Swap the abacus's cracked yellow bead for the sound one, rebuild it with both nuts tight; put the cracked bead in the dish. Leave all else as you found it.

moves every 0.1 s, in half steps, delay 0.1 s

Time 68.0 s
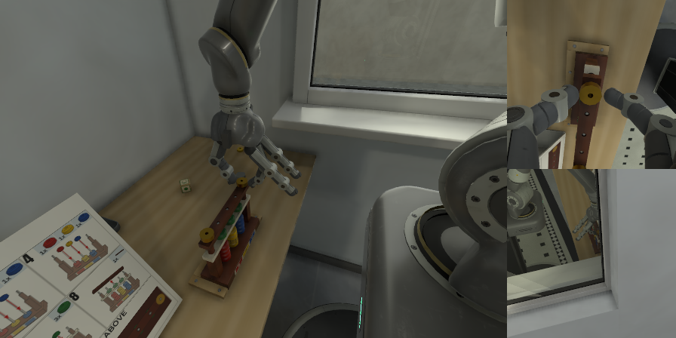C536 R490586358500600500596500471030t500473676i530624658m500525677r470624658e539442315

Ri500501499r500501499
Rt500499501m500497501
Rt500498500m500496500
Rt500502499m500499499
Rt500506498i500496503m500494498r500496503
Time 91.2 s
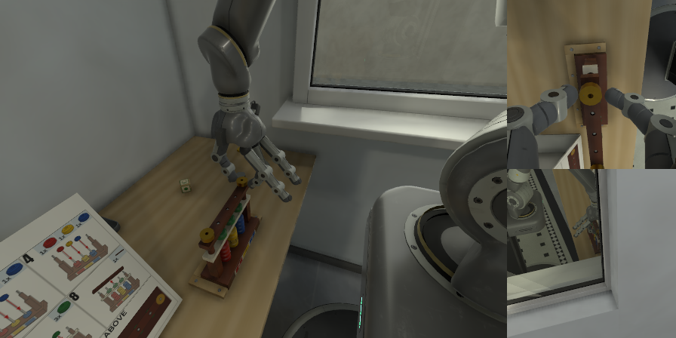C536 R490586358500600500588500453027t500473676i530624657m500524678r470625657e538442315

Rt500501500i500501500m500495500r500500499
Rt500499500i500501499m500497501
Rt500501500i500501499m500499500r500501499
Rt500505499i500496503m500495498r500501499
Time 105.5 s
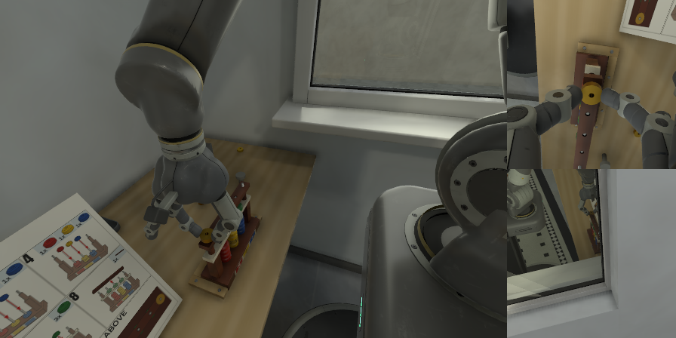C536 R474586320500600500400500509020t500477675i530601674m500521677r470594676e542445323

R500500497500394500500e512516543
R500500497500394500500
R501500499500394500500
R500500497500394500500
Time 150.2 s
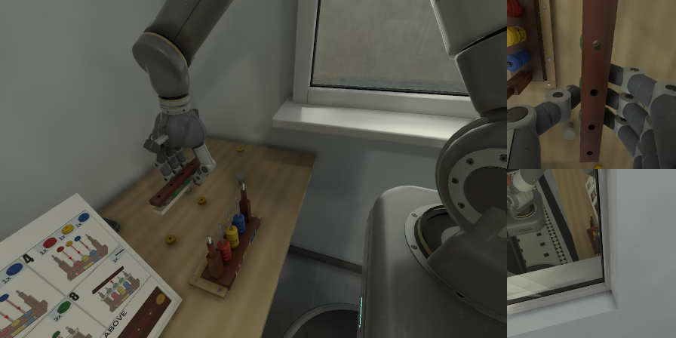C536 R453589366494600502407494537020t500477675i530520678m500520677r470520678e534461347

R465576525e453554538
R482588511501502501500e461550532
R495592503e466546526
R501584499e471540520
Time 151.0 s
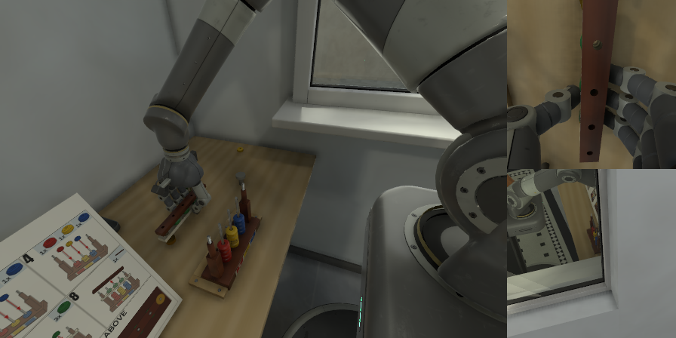C536 R448620369494600502408494538020t500477675i530520678m500520677r470520678e520479357

R500516500
hold
hold
hold
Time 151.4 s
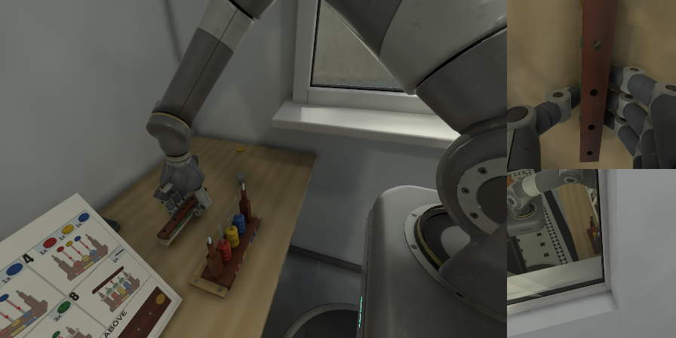C536 R448622369494600502408493537020t500477675i530520678m500520677r470520678e519480358

hold
Rt500507498i500496499m500497500r500496499
R500498500t500502500i500499500m500499500r500499500
R500496500t500499500i500501500m500501500r500501500
R500494500t500498500i500502500m500502500r500502500
R500486500t500497500i500503500m500503500r500503500
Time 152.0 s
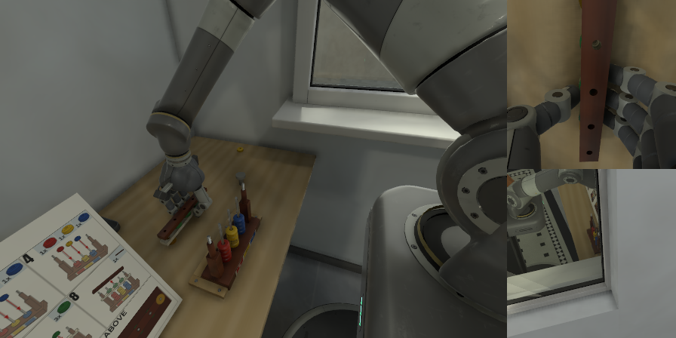C536 R448621369494600502408493537022t500475676i530521678m500521678r470521678e519480357

R500472500t500496500i500504500m500504500r500504500
R501444499t500491500i500510500m500510500r500510500
R501426499r500509500
R500434500r500507500
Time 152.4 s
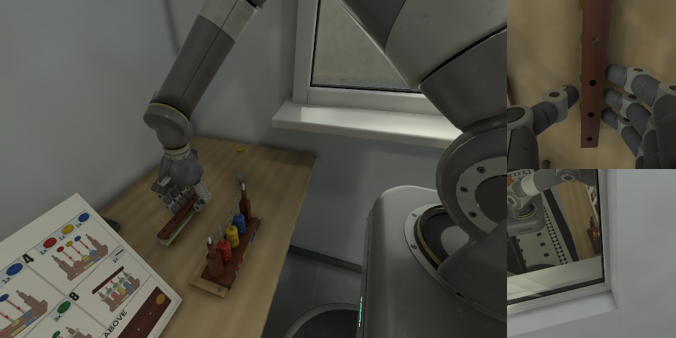C536 R448612369493600503408493537035t500469676i530528678m500528678r470528678e523473354

R500458500500500500500i500503500
R500482500
hold
hold
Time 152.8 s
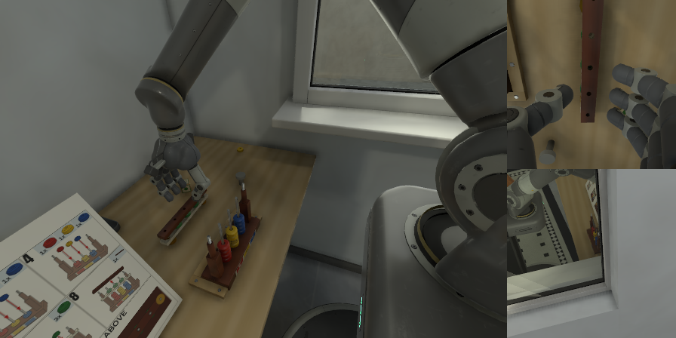C536 R448605369493600503408493538043t500466676i530532678m500532678r470532678e525470353

Rt500499500i500501500m500501500r500501500
Rt500491503i500513503m500509502r500513503
Rt500472506i500539504m500527505r500539504
Rt500455503i500573489m500545502r500573489
Rt500453497i500566483m500544498r500566483
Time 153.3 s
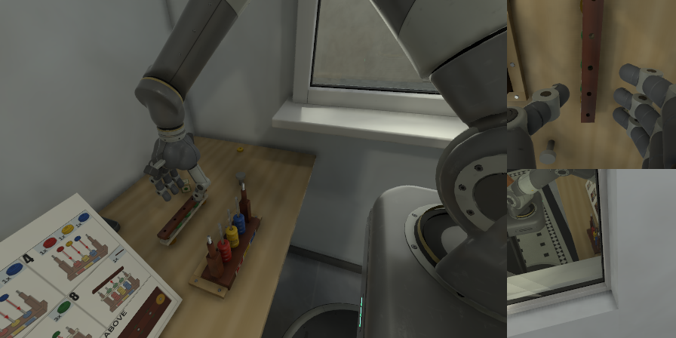C536 R448605369493600503408493538078t500450681i530559683m500550682r470559683e525470353

Rt500466495i500549477m500532495r500549477
Ri500521487r500521487
Rt500491497i500512490r500512490
Rt500497498i500506495
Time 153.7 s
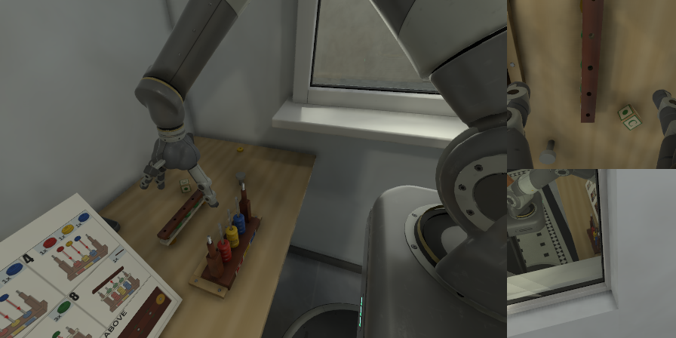C536 R448605369493600503408493538152t500409677i530621660m500590678r470621660e525470353

R500498500t500503499m500496500
R500490500t500511500m500488500
R500480500500498500500t500511500m500489500
R501464499500496500500t500510499m500490499e518486495
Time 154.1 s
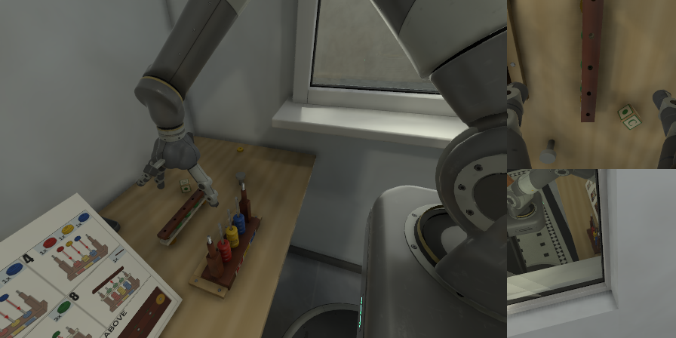C536 R448603369493600503408493537142t500416677i530625657m500581679r470624657e526469352

R505448494499494499500t500508499m500490499e526478489
R519432485498490496500t500507500m500489500e534464477
R531424474498486496500t500506500m500488500e542452468
R546436458498484496500t500507500m500488500e547448459
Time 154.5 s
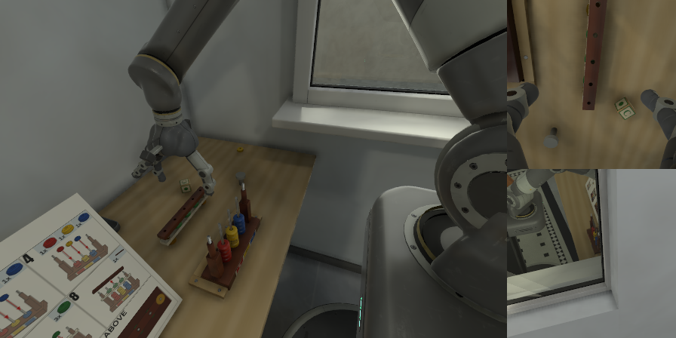C536 R451591367495600502405494531120t500425676i530625657m500568678r470624657e534461347

R559454446498484496500t500507500m500488500e549450455
R569472438498484496500t500508499m500488500e547454454
R574488435498486496500t500508499m500488500e544460454
R574498435498486496500t500509500m500488500
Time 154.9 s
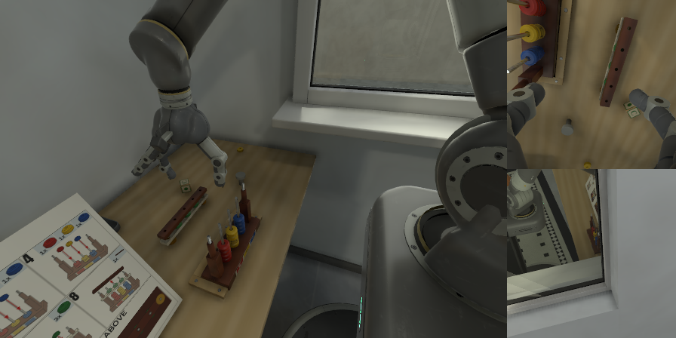C536 R464581355497600501402496520096t500434676i530625657m500553678r470624657e544450336

R570500439497486495500t500509500m500488500
R559500446498488496500t500510500m500488500
R546500458498490496500t500510500m500488500
R532500473498494496500t500509500m500495500
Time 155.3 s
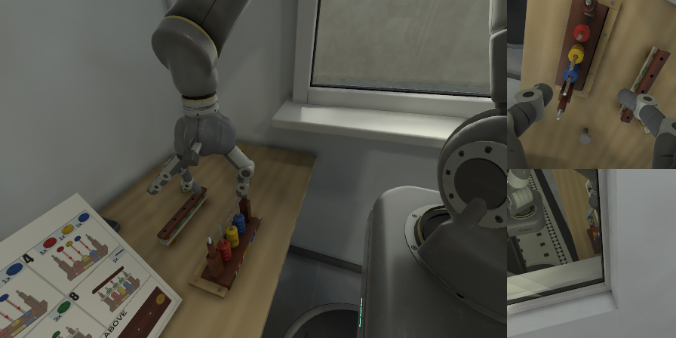C536 R479581342499600501400499510072t500444676i530625657m500539678r470624657e550444326

R519502485499496499500t500511500m500495500
R508502491t500512500
R503500497t500512500m500497500
Rt500512500
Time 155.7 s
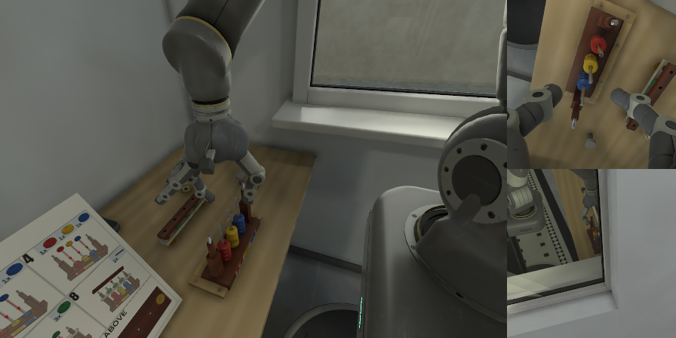C536 R482582339499600500400499507053t500456676i530625657m500533678r470624657e551443323

Rt500502499i500499501m500494499r500499501
Rt500503500i500499500m500499500r500501500
Rt500503499m500497499r500500501
R500510500t500503500i500501499m500502500
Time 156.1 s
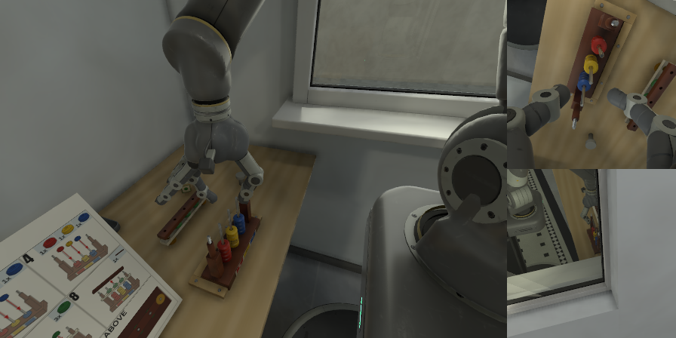C536 R482582339500600500400500507044t500463676i530622659m500529678r470625656e551443323

R500524500i500503497m500498499
R500546500t500502501i500505496m500503501r500501499
R500566500i500505496r500502498
R500578500t500501500e458536556
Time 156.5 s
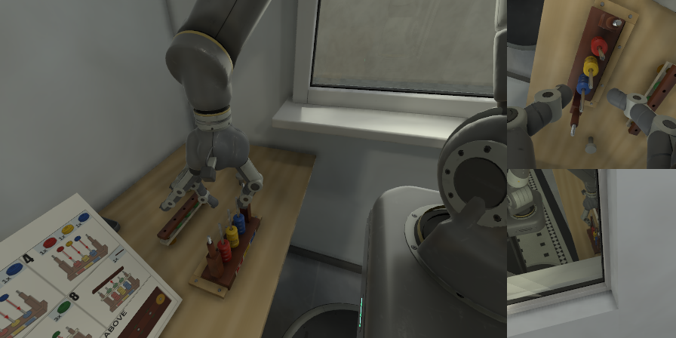C536 R482589339500600500400500507041t500465676i530621660m500530678r470623659e546447331

R500578500i500502498m500501500e453538552
R500574500e453536541
R500564500r500503497
R500548500
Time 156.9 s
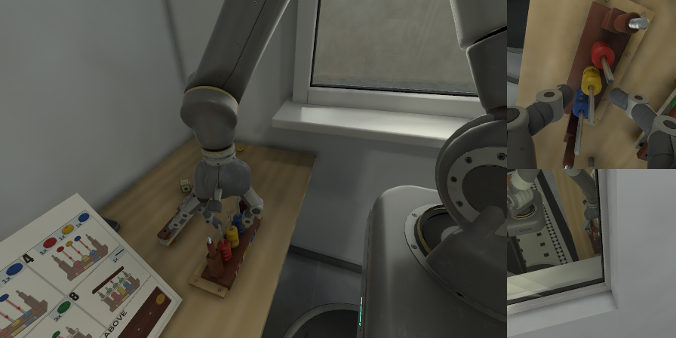C536 R482606339500600500400500507042t500466676i530624657m500532678r470623659e536456341

R500530500
R500512500
R500502500
hold
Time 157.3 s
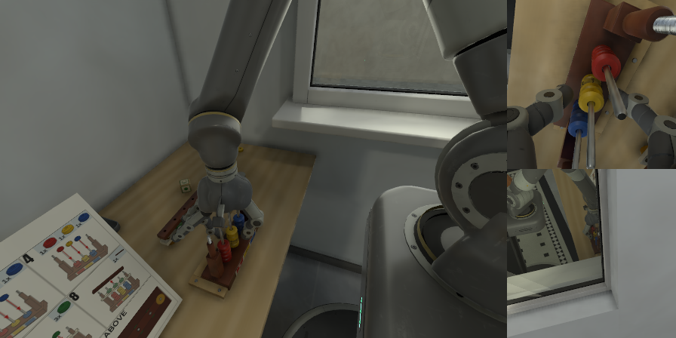C536 R482612339500600500400500507042t500466676i530624657m500532678r470622659e533458342

hold
Rt500508500m500492500r500502498
Rt500512500m500488500
Rt500512500m500489500
Rt500503499i500499501m500495498r500502498
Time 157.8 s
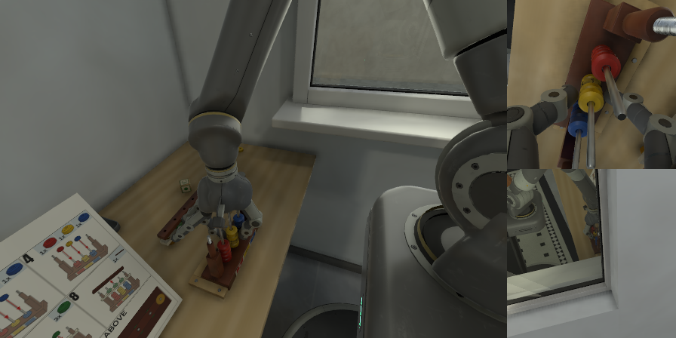C536 R482612339500600500400500507025t500475676i530624657m500523679r470621660e533458342

Rt500504498i500493506m500493497r500498501
Rr500495504
R500494500t500506498i500492506m500492498r500495504
R500480500t500505499i500492506r500497502
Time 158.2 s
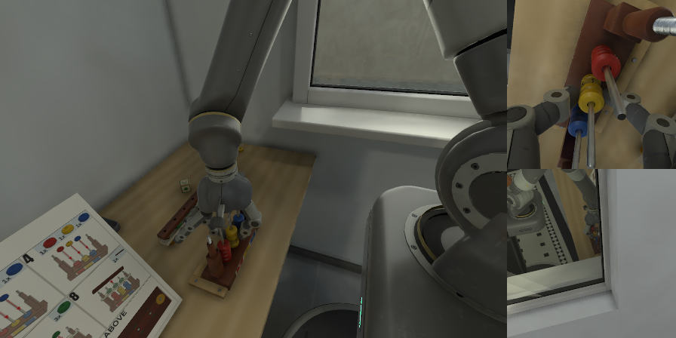C536 R482611339500600500400500507024t500475675i530617663m500522678r470614666e533457342

R500460500i500492506r500498501
R500436500i500492505
R500422500i500493504r500502499
R500416500i500494503
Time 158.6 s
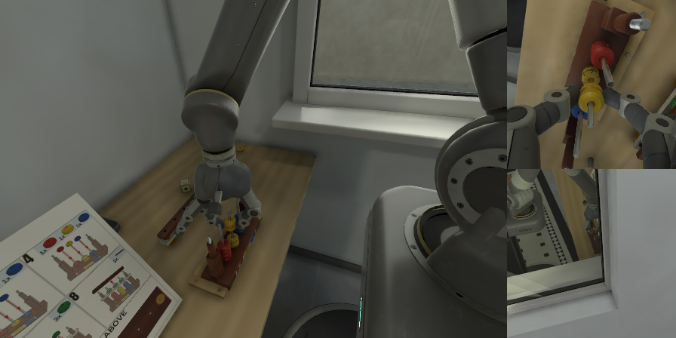C536 R482599339499600501400499507024t500475676i530607670m500522678r470607671e542450335

R500428500i500494503e546470461
R500450500
R500472500i500496502
R499488501
